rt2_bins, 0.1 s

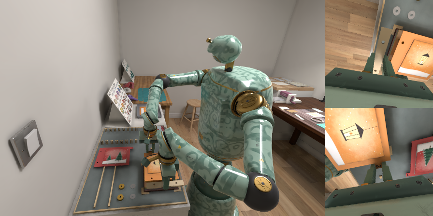R 453 66 881, -2 -5 -100, 100 -1 -2, 18. L 406 302 911, 0 1 -100, 1 -100 -1, 23. Base. Camera 504 763 1462, -13 -90 -42, -99 13 5

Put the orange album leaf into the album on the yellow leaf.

0 128 128 126 128 130 128 255 128 128 128 128 128 128 255 128 128 128
